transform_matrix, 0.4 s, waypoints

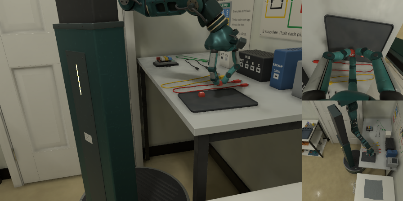R 125 -330 68, 0 0 -100, -50 87 0, 15, tips 0 -15 153, 14 8 153, -13 8 153. Base. Camera -521 -652 269, 67 65 -36, 68 -73 -4
matrix: -0.868 -0.497 0.001 0.125 -0.497 0.868 -0.001 -0.330 0.000 -0.002 -1.000 0.068; gripper: 0.015; thumb: 0.000 -0.015 0.153; index: 0.014 0.008 0.153; middle: -0.013 0.008 0.153
base: 0.000 0.000 0.000

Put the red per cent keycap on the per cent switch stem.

matrix: -0.609 -0.793 -0.005 0.159 -0.793 0.609 0.003 -0.268 0.001 0.006 -1.000 0.078; gripper: 0.000; thumb: 0.000 -0.012 0.151; index: 0.010 0.005 0.150; middle: -0.009 0.005 0.150
